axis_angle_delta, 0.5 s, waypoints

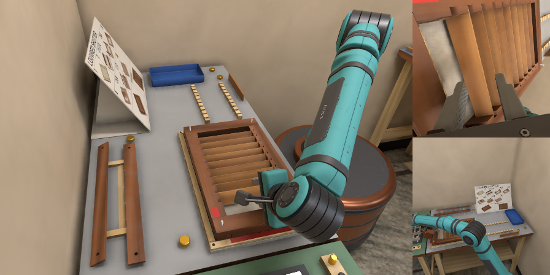R 589 523 76, 7 -76 -65, 6 -64 76, 37. Camera 793 966 607, -13 -77 -62, -99 16 2

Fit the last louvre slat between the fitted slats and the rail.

position: -3.5 -19.0 4.0; rotation: 0.48 -0.09 -0.87 31.8; gripper: 1.8
